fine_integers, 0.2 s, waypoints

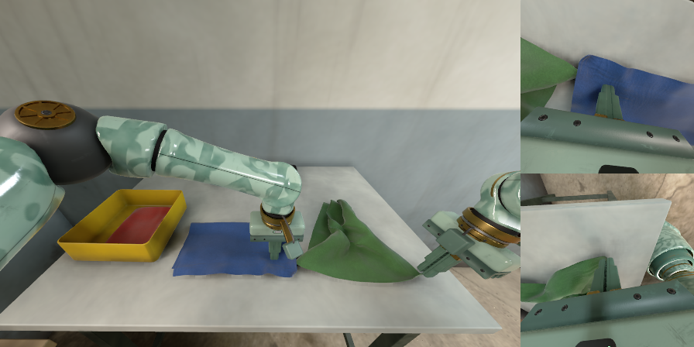R 434 -359 873, 0 25 -97, -98 -17 -5, 2. L 485 -34 854, 0 0 -100, 0 100 0, 0. Base. Head 0 32. Camera 225 0 1243, 85 0 -52, 0 -100 0
43393,-35941,87318,-22485,18843,2412,177,48471,-3393,85379,-74,31387,38,0,0,0,0,-2,5513

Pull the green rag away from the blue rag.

43435,-36555,87268,-22483,18866,2424,392,48515,-3398,84431,-67,31410,64,48,18,2,0,-23,5509
